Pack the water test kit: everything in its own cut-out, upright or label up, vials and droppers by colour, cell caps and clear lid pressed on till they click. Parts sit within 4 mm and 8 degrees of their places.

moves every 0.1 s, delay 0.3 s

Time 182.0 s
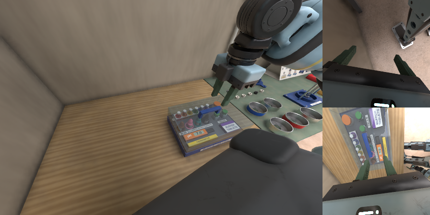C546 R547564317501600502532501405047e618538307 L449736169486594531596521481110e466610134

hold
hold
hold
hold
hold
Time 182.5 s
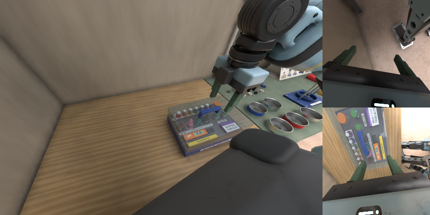C546 R547564314501600501531501405060e618538307 L449736168486594531596521481110e466610134

hold
hold
hold
hold
hold
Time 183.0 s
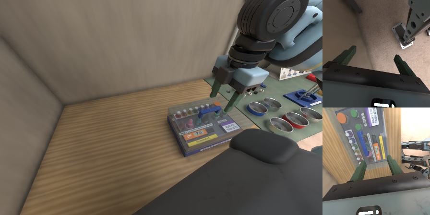C546 R547564314501600501531501405060e618538307 L449736168486594531596521481110e466610134

done
